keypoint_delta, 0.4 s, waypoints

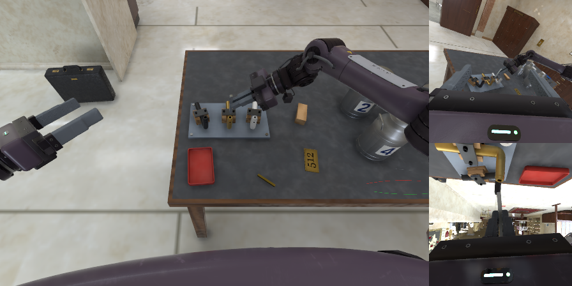R 64 510 481, -83 55 -4, 14 13 -98, 7. L -241 303 268, 65 7 75, 71 -40 -58, 110. Camera 673, 0 84 55, 100 0 0

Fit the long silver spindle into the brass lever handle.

R507518498495490508488484520 L500500499501500501501499501
